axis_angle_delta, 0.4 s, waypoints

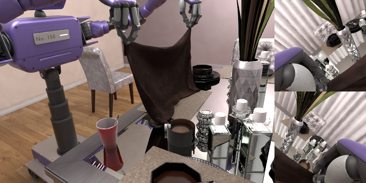R 837 -70 459, 2 0 -100, 100 7 2, 0, tips 30 73 215, 41 97 219, 11 94 217, -18 75 98, -39 73 88. L 838 649 460, 2 0 -100, -100 7 -2, 0, tips 28 -74 215, 40 -90 218, 11 -96 219, -18 -75 98, -39 -74 89. Camera 1415 -779 568, -57 74 -37, 81 58 -8

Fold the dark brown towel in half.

right position: -8.9 0.1 3.6; rotation: -0.44 0.90 0.00 1.2; thumb: 0.0 2.0 -0.8; index: -0.3 -1.3 -0.5; middle: -0.1 -0.8 -0.4; ring: 0.0 0.0 0.0; little: 0.1 0.0 0.0
left position: -9.0 0.5 3.6; rotation: -0.04 1.00 0.01 1.2; thumb: 0.1 -2.1 -0.8; index: -0.2 0.7 -0.3; middle: -0.1 1.2 -0.5; ring: 0.0 0.0 0.0; little: 0.1 0.0 0.1
